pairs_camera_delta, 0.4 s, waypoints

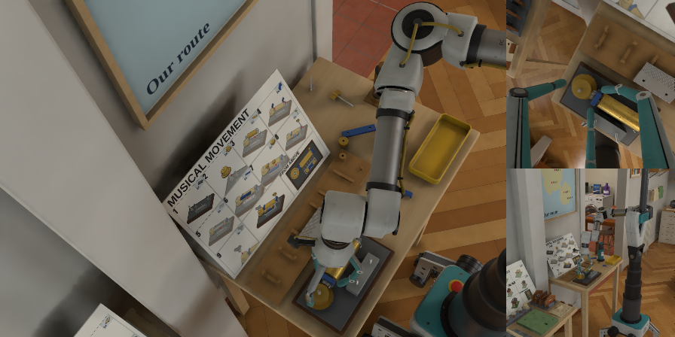R 163 254 1269, 0 59 81, 59 -66 47, 70, tips 0 -61 199, 27 16 199, -27 16 200. Base. Camera 2134, -12 -45 -88

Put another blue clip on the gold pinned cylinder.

position x=+39 y=-55 z=-5 rotation rx=+4.6 ry=+20.2 rz=+26.0 grip=-13 thumb thumb_x=+0 thumb_y=+21 thumb_z=+0 index index_x=+0 index_y=+1 index_z=+1 middle middle_x=+0 middle_y=+0 middle_z=+0 | base forward=+0 left=+0 turn_left=+0.0
